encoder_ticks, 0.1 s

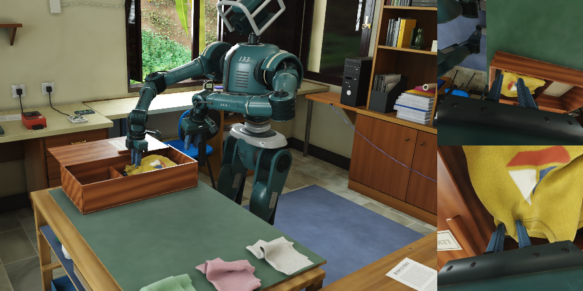R joints 72 18 -94 69 71 -82 55, 526 -123 97, 1 -16 -99, 0 99 -16, 25. L joints 77 49 -87 116 87 -69 -24, 398 107 221, 0 -35 -94, 100 0 0, 29. Torso joints 498. Base. Camera 1238 1459 764, -55 -77 -32, -82 57 3
2863,2257,974,2832,2852,1119,2669,25,2924,2600,1053,3368,3041,1268,1775,29,498,0,0,2048

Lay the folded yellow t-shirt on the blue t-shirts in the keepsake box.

2882,2272,991,2865,2872,1106,2674,28,2923,2600,1052,3367,3039,1269,1775,29,499,0,0,2048
